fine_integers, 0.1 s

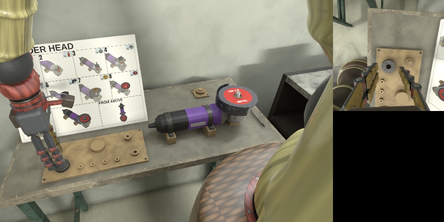R 455 390 867, 0 0 -100, 100 -6 0, 52. Camera -31 256 1345, 71 -29 -64, -39 -92 -2
45531,38976,86697,22825,21571,76,5183

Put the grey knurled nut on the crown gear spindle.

45513,39009,84829,22825,21571,75,5184
